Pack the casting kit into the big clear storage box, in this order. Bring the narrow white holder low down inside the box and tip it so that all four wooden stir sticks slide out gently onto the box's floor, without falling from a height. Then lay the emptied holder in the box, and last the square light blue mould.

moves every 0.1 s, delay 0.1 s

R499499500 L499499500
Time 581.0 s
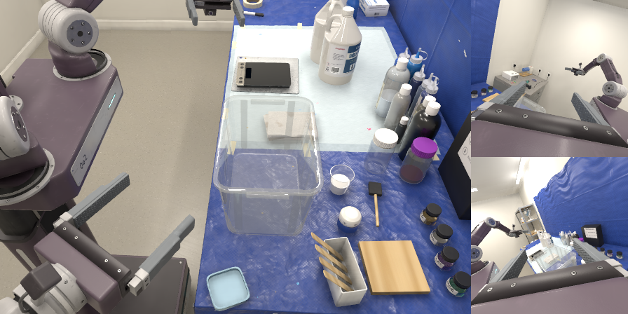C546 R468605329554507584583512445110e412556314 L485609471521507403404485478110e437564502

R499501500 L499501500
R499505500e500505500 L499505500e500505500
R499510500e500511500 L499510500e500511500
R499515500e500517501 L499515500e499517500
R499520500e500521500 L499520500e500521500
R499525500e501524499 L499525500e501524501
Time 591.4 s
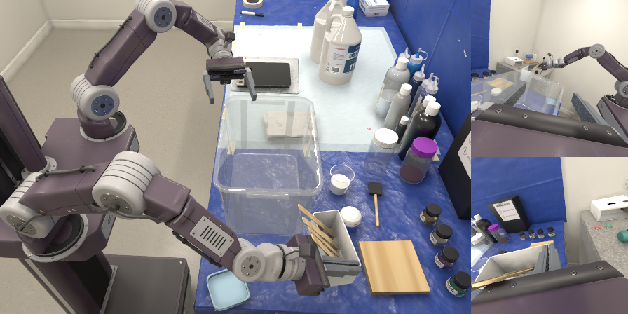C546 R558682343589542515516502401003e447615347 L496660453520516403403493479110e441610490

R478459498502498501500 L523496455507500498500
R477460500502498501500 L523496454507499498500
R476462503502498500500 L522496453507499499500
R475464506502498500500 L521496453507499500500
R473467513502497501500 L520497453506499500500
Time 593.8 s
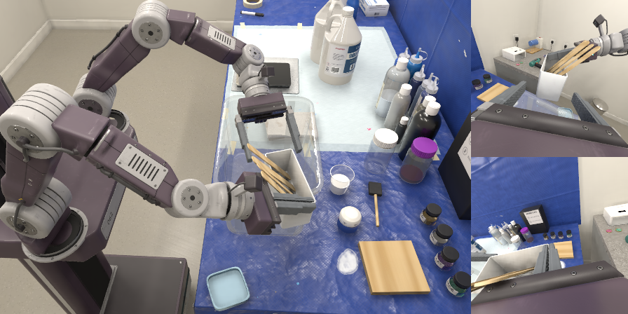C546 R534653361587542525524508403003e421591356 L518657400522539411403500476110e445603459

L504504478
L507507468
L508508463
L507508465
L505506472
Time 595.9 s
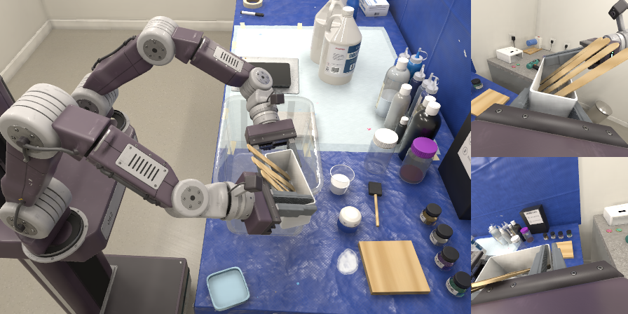C546 R534653361587542525524508403014e421591357 L523662380522539411403500476066e450609450

R487494497
R479490495
R474487493
R469488489
R466493484499499501500
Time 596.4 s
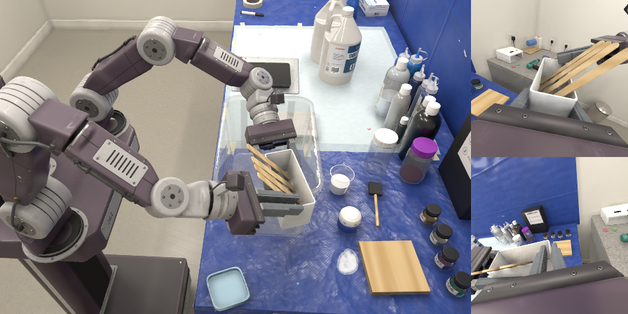C546 R523648358587542525524508403014e411587357 L523662380522539411403500476066e450609450

R465506478497499504500
R467522472496498506500
R473536471495496508500 L498498507501501500500
R480547474495495509500 L495496519502503501500
R487553481495495509506 L493493532504505501500
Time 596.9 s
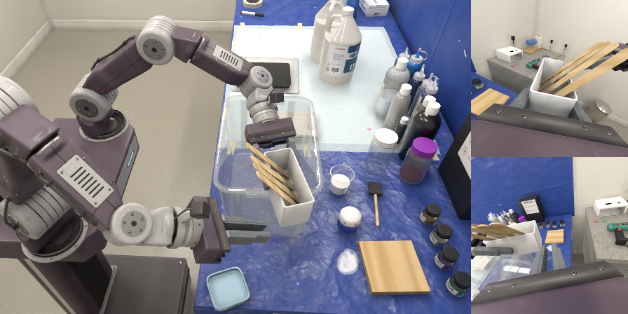C546 R509658346582550526527505404014e407586355 L522662382521540411403500477066e450609450

R490556489495494509500 L492491543506506501500
R491556497496494509540 L491490550507507502500
R491556502497496509500 L491491552507507502500
R489555507497497509537 L491492552507507501500
R485554510497497508500 L491494552508507501500
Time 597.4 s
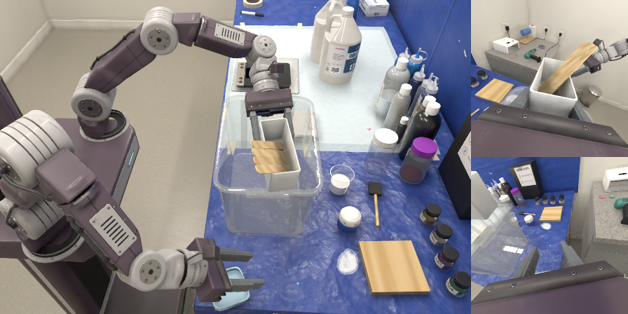C546 R505688342571564530536504407068e421593344 L519658405511550414401500488066e449608460

R480552513498497507527 L491496552509508501500
R475549516498499507500 L490498552509508501500
R470545518498500506500 L490500546509507501500
R466542520497501506500 L492502535509507500500
R469534517496503504500 L494503521508506500500
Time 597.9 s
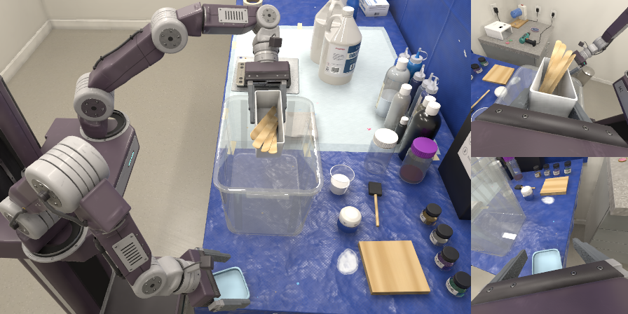C546 R493714350562573529538505408110e433603340 L515656431500563422400500500066e452613470

R477524512495505502500
R486513505496505501500 L498500502501501500500
R493505502
R498500500499501500500
R499499500
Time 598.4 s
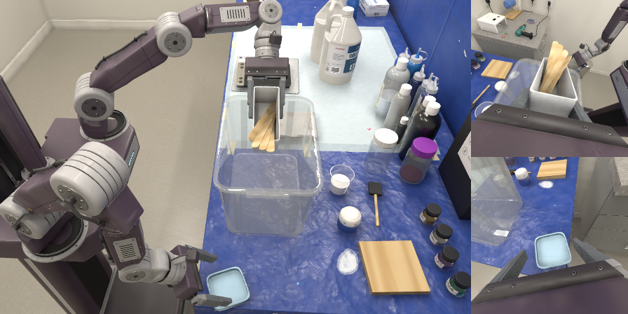C546 R485723355561576521532500405110e439608342 L514657435497567426400500505066e454616471

hold
L499502500
L499513505502500500500
L499527510505500499500
L499541513507500499500
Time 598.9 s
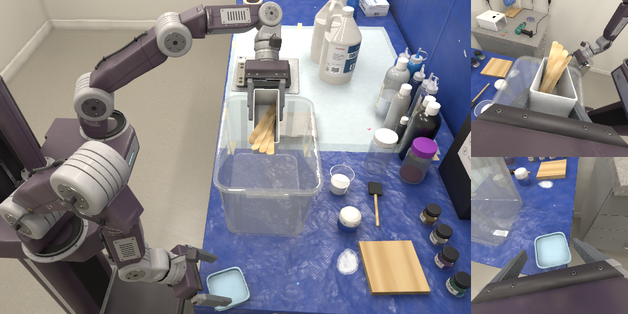C546 R485723355561576521532500405110e439607342 L514663436497569428400500505066e454616471

L500551514509500499500
L500556513509500500500
L500556511510500500500
L499556508509500499500
L499555505509500499500
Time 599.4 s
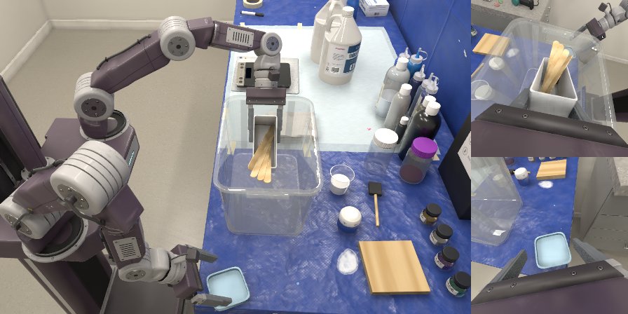C546 R485723355561577520532500405110e439607342 L515692442497579439400500505066e457620471

L499552504509500499500
L499547503510500499500
L499533504513500499500
L500518506517499499500
L500505506519499499500
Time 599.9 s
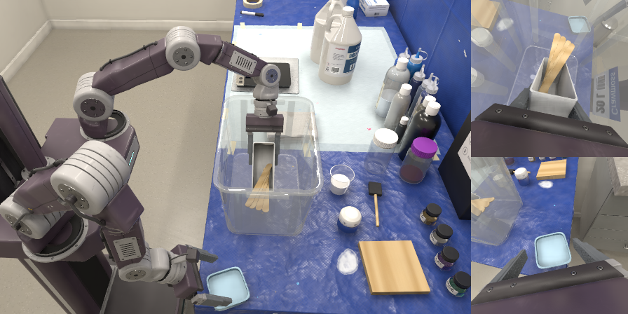C546 R485723355561577520532500405110e439607342 L515713445498590457400500505066e459623466

L499499504518500499500
L499497502517501499500
L500497500516500499500
L500497498515500500500
L499498497515500500500
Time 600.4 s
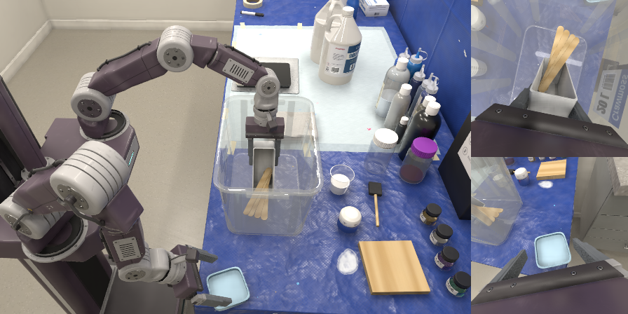C546 R485723354561576520532500405110e439607342 L515713445499599486400500505066e457619456

L498499496515500499500
L499499495515500499500
L499500494515500499500
L499501494516500499500
L499502493517500499500
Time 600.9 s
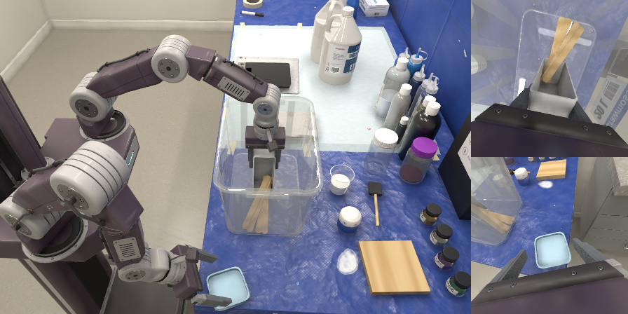C546 R485723354561576520532500405110e439607342 L515713443501599514400500505066e457621445

L499501493519500499500
L499499495520500499500
L499496499520500499500
L499494509519501499500
L500494521519501499500
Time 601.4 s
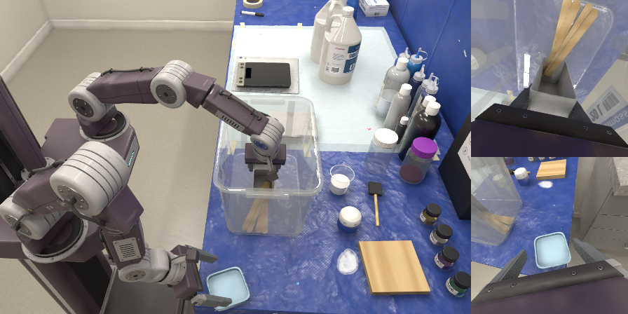C546 R485723354561576520532500405110e439607342 L515713441502590544400500505066e458629434

L501496532518500499500
L501497538515500499500
L501497536511500499500
L500498529507500499500
L499499517504500500500
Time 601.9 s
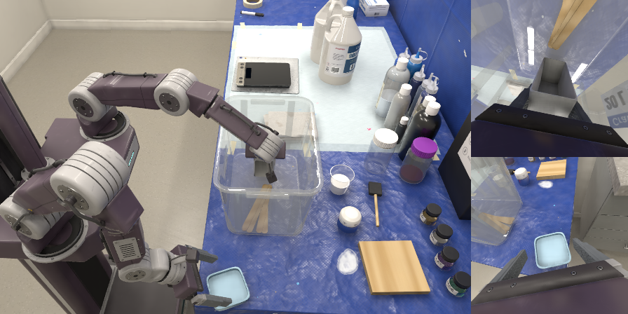C546 R485723354561576521532500405110e439607342 L517711458504575567400500506066e459633433

hold
hold
hold
hold
hold
hold
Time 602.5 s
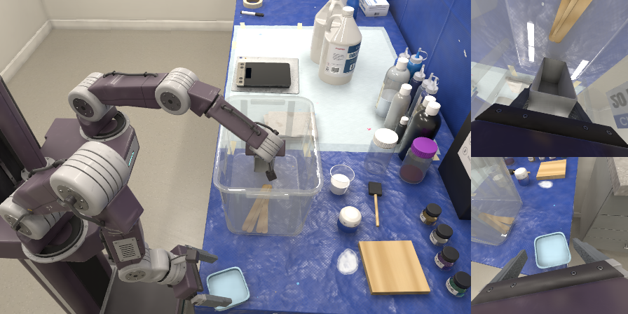C546 R485723354561576521532500405110e439607342 L516711460504574568400500506066e460634434

hold
hold
hold
hold
hold
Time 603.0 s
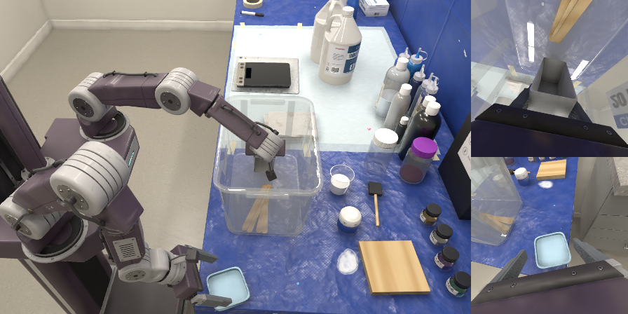C546 R485723354561576521532500405110e439607342 L516711460504574568400500506066e460634434

hold
hold
hold
hold
L499494498495501500507
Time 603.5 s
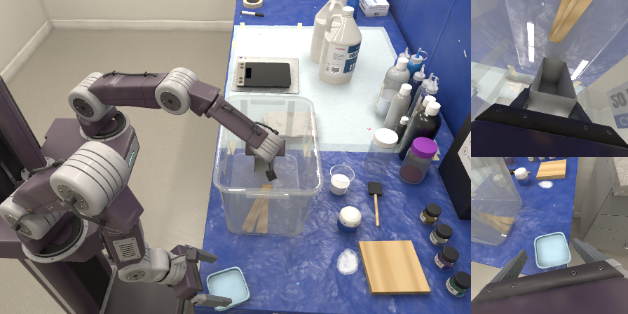C546 R485723354561576521532500405110e439607342 L516711460504574568400500506066e460634434

L499488495489501501500
L498484494484502502500
L497485493482502502500
L497488493481503502500
L497491493480503503500
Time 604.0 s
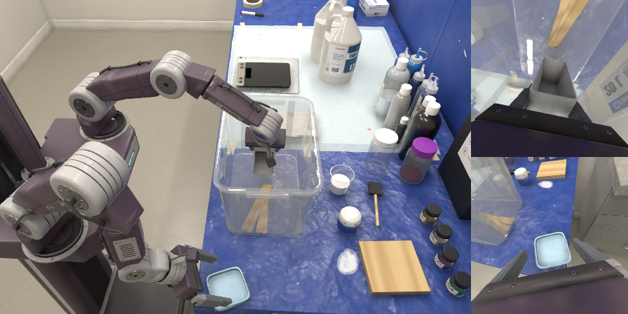C546 R485723354561576521532500405110e439607342 L516706456504587549400499509066e456621441

L497494493480503503500
L496495493480503503500
L495496493480503503500
L495497494480503503500
L495498494480503503500
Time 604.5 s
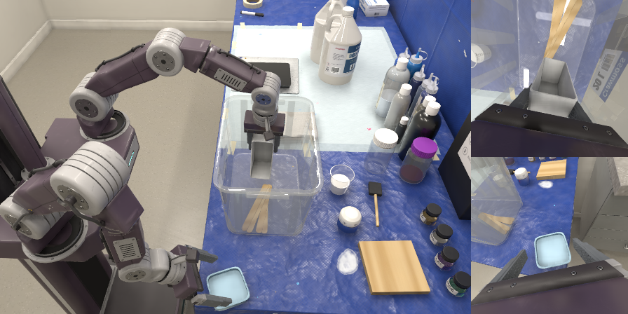C546 R485723354561576521532500405110e439607342 L515703453501598518401498515066e454615449

L496499493480503504500
L495501493480503504500
L493504493481504504500
L488509493481504504500
L485514492481504504500
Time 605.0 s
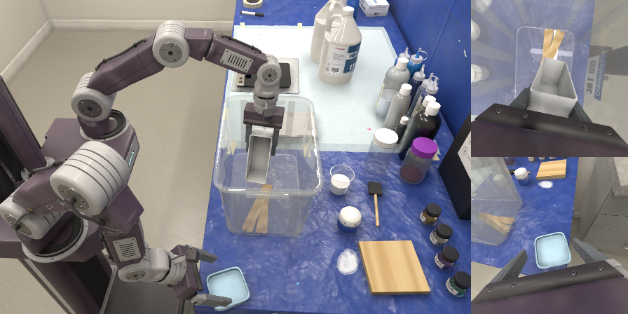C546 R485723354561576521532500405110e439607342 L513704449494598484402498522066e456616459

L484519492483503503500
L487522494486502502500
L491520496492501501500
L496517501498501500500
L502516511506500498500
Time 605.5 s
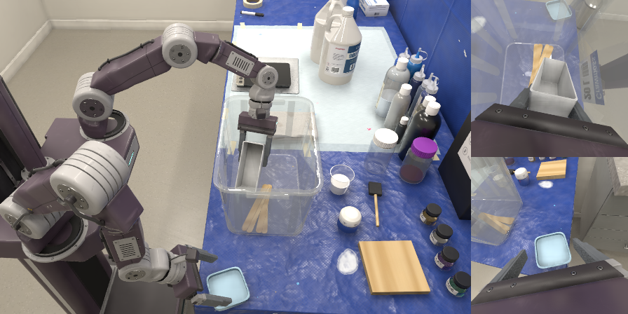C546 R485723355561576520532500405110e439607342 L506715446488590458404500527066e459623466

L505517522512500497500
L507520528516500496500
L507525530518500495500
L507530528520500494500
L506531524519500495500
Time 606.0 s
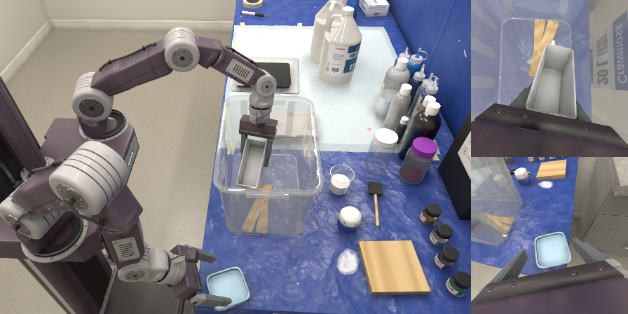C546 R484723354561576521532500405110e439607342 L509723456493597476404500527066e460625466

L505527519517500495500
L503521514514500496520
L501512507508500498500
hold
L500499501501500499500
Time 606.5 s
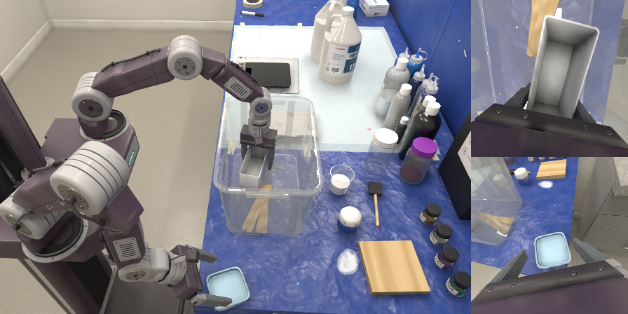C546 R485723354561576521532500405110e439607342 L512736464499600499404500527086e462628462

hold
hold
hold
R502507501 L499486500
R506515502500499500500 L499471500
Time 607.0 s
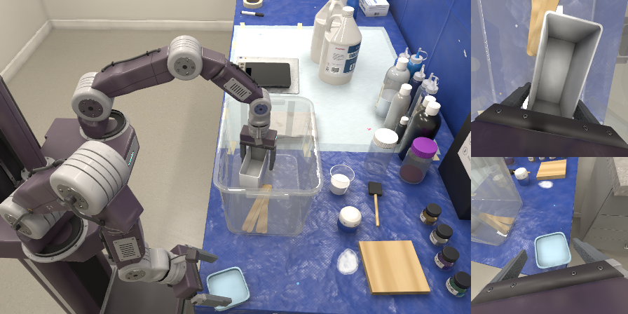C546 R485723354561576520532500405110e440608342 L512735465500600500404500527086e461627462

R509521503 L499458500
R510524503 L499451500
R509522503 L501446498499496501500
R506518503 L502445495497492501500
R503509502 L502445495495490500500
